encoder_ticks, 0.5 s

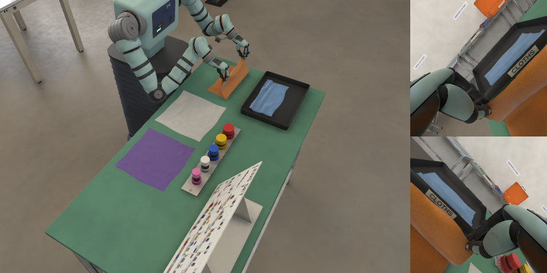R joints 35 12 -43 122 30 -125 95, 451 -31 107, 26 0 -97, 97 -2 26, 0, tips 13 29 105, 19 39 104, 4 38 105. L joints 19 26 -20 133 37 -108 69, 455 177 107, 26 -1 -97, -96 1 -26, 0, tips 12 -28 104, 17 -39 104, 4 -38 105. Torso joints 255. Base. Camera 982 -1135 1103, -33 56 -76, 87 50 0
2447,2189,1559,3431,2392,624,3124,0,13,29,105,19,39,104,4,38,105,2265,2342,1823,3566,2466,822,2835,0,12,-28,104,17,-39,104,4,-38,105,255,0,0,2048

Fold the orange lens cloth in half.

2382,2174,1504,3463,2350,585,3173,1,13,41,102,17,33,102,4,35,104,2193,2365,1805,3605,2453,856,2821,0,13,-38,101,17,-34,103,4,-35,104,255,0,0,2048
